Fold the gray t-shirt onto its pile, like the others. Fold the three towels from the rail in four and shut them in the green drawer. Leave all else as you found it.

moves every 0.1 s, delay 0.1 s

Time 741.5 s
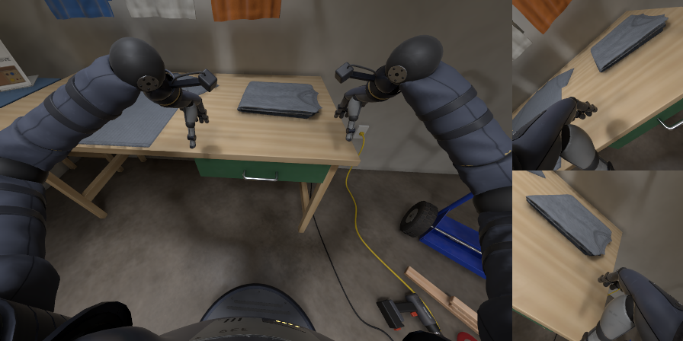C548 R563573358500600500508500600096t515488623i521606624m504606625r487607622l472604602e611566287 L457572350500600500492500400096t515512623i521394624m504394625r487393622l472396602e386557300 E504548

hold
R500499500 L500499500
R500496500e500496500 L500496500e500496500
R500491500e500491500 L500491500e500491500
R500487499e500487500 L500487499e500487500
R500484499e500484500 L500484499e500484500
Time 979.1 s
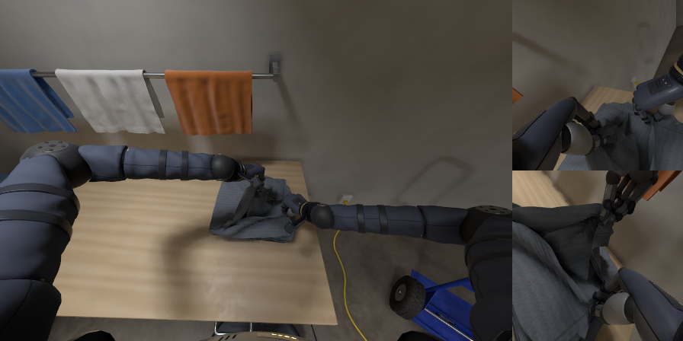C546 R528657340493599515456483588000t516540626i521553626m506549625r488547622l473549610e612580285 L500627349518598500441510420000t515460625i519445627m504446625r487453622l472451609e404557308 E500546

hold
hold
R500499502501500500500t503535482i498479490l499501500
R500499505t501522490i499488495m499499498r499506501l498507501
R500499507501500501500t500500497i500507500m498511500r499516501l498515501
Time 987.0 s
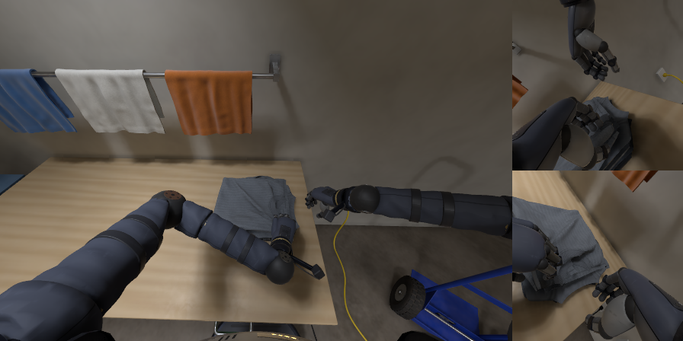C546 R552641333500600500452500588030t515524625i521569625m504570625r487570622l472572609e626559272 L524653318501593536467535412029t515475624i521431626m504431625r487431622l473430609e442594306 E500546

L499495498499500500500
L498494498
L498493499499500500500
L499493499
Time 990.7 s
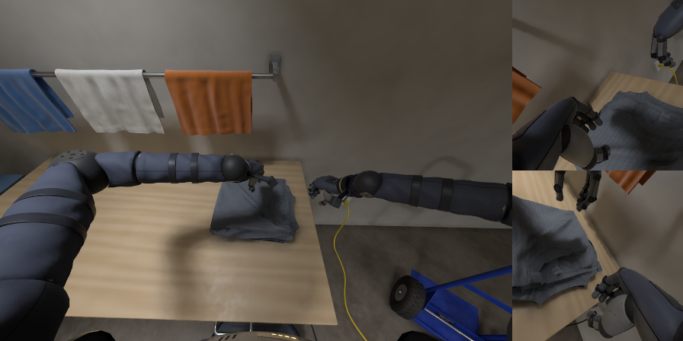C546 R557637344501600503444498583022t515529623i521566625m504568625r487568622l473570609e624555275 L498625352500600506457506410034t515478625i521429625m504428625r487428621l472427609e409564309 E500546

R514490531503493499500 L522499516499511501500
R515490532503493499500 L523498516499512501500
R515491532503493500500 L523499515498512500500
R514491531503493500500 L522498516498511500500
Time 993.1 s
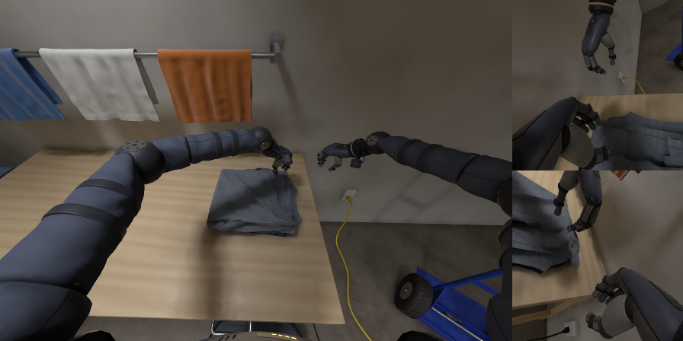C546 R573629379501599514425491566026t515527624i521568625m504568625r487568622l473570609e615558287 L523625370500600500422500437034t515478624i521429625m504428625r487428621l472427609e435563316 E500546

R500518500e500519500 L500518500e499518500
R500510500e501513499 L500510500e499513500
hold
hold
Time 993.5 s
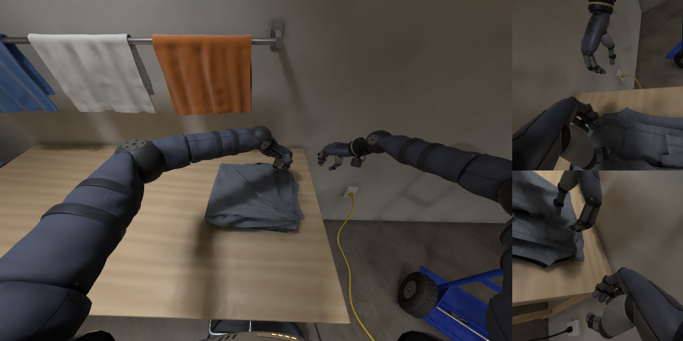C546 R573628379501599513425492566026t515527624i521568625m504568625r487568622l473570609e615558287 L523624369500600500422500438034t515478624i521429625m504428625r487428621l472427609e435563315 E500546

hold
hold
L500501500
L501501501
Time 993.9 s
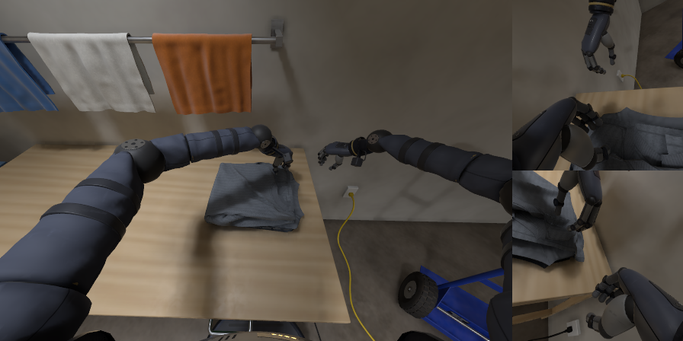C546 R573627379501599514425491566026t515527624i521568625m504568625r487568622l473570609e615558287 L523624370500600500422500437034t515478624i521429625m504428625r487428621l472427609e435563316 E500546

L504502503
L506504505
L507506506499500501500
L507506507
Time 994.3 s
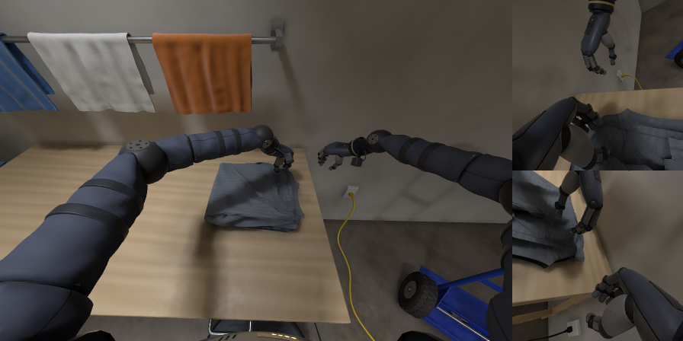C546 R573628379501599514425491566026t515527624i521568625m504568625r487568622l473570609e615558287 L524625371500600500422500438034t515478624i521429625m504428625r487428621l472427609e438563316 E500546

L507507507499500501500
L506508505
L504509504499500501500
L503509503
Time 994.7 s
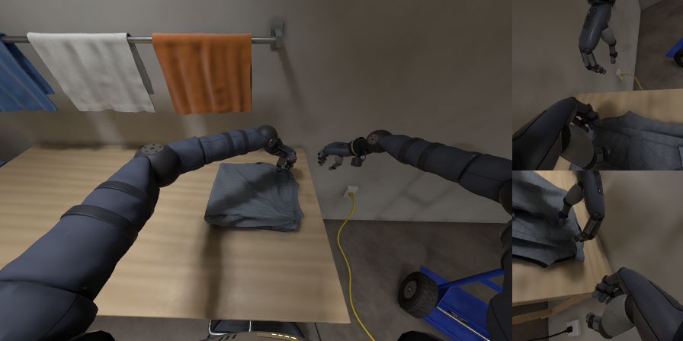C546 R573628379501599514425492566026t515527624i521568625m504568625r487568622l473570609e615558287 L527628374498600498422497438034t515478624i521429625m504428625r487428621l472427609e444566315 E500546

L502509501500500501500
L501508500
L499508500
L499506500
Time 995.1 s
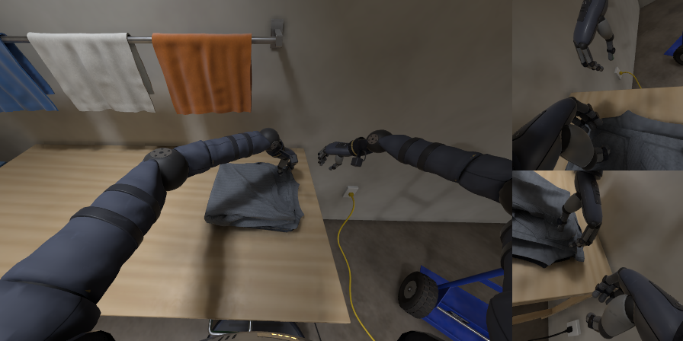C546 R573628379501599514425491566026t515527624i521568625m504568625r487568622l473570609e615558287 L528632374497600497422496438034t515478624i521429625m504428625r487428621l472427609e447568315 E500546

L500503500
hold
hold
hold
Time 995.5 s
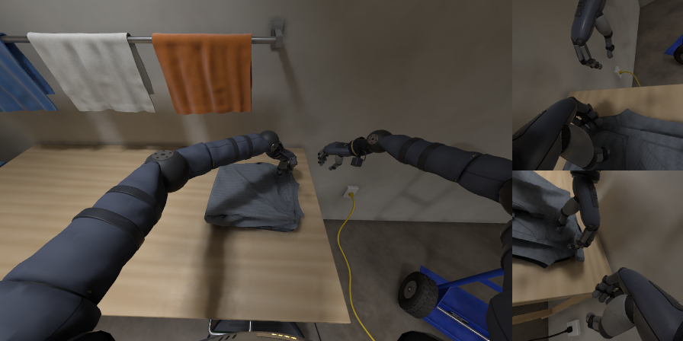C546 R573628379501599514425491566026t515527624i521568625m504568625r487568622l473570609e615558287 L528634374497600498422496438034t515478624i521429625m504428625r487428621l472427609e448569314 E500546

hold
L499501500
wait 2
L500500500
L500501500
hold
